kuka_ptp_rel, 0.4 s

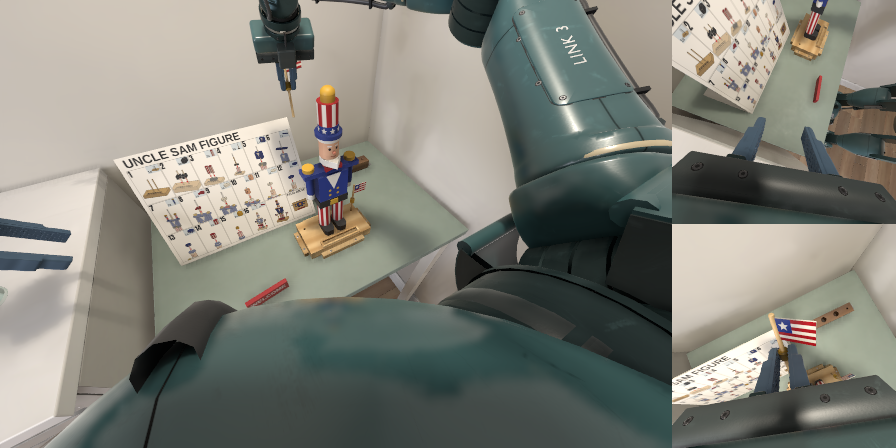R joints 116 26 -113 65 -84 73 51, 658 -216 370, 43 -10 -90, -24 -97 -1, 13. L joints 115 67 -117 102 -53 63 -57, 461 250 283, 10 -56 -82, -99 -16 -1, 51. Torso joints 394. Base. Head -29 52. Camera 96 -36 575, 54 -30 -78, -48 -88 0

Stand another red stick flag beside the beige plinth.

R: PTP_REL {A1 -0.97, A2 -10.03, A3 -0.95, A4 -6.15, A5 4.42, A6 10.19, A7 23.72}
R: GRIP(1.0)
